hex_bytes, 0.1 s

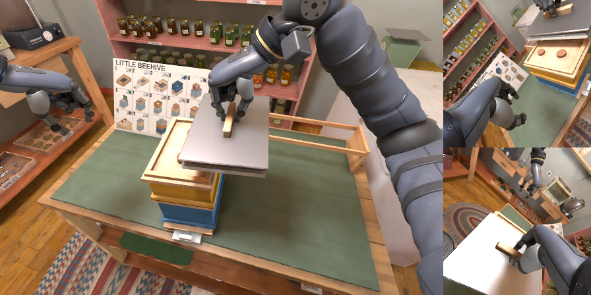R 15 253 334, 1 100 1, -98 1 18, 4, tips 15 32 124, 16 57 126, 6 45 63, -10 42 56, -22 42 51. L -309 274 336, 0 100 0, -62 0 -78, 21, tips 15 -21 124, 15 -72 126, 6 -43 74, -10 -40 66, -21 -39 59. Base. Camera 1419, 0 72 69, 100 0 0

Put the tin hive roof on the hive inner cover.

80D911819800800800FFF800800800800800800800800800800800800800800800800800800800800800C77800800800800800800800800800800800800800800800800800800
